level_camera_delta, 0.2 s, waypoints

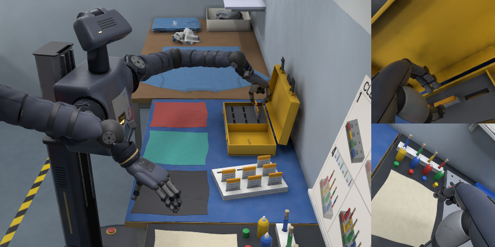R -88 735 924, 0 100 0, 97 0 -25, 96, tips 15 -12 123, 21 106 124, 4 106 125, -13 107 122, -28 104 102. L 306 843 1727, -2 100 2, -99 -1 -14, 28, tips 15 -25 125, 24 -68 125, 6 -68 125, -10 -40 66, -22 -39 59. Base. Camera 946, -1 48 88, 100 1 0

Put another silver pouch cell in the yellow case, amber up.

R500500500 L498480472500513500501t500501499i500499500m500499500r500500499l500500500 B500500500
